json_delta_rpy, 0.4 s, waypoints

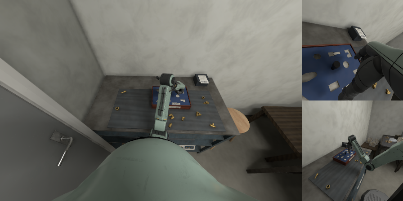R 628 -203 934, 1 -3 -100, 56 -83 3, 81, tips 20 -12 148, 20 124 149, 8 52 93, -13 49 79. Base. Camera 104 -2 1544, 60 -2 -80, -3 -100 0

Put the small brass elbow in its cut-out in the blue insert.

{"arm": {"position": {"x": -18.0, "y": -7.3, "z": -0.2}, "rotation": {"roll": 0.0, "pitch": 0.0, "yaw": 3.9}, "grip": 0.58, "thumb": {"thumb_x": 0.0, "thumb_y": 10.2, "thumb_z": 1.0}, "index": {"index_x": -0.6, "index_y": -6.5, "index_z": 1.1}, "middle": {"middle_x": 0.1, "middle_y": -0.2, "middle_z": -2.3}, "ring": {"ring_x": 0.0, "ring_y": 0.3, "ring_z": -0.2}}}
